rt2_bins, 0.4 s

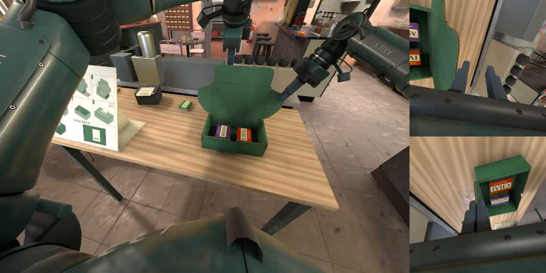R 616 -172 181, -1 45 -89, -100 2 2, 2. L 650 32 288, 54 0 -84, 84 -1 54, 30. Base. Head 11 43. Camera 111 16 409, 72 15 -68, 20 -98 0

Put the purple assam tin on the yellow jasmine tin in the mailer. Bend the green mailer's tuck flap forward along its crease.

0 128 128 128 128 128 128 255 102 128 116 128 128 128 186 128 128 128 128 128
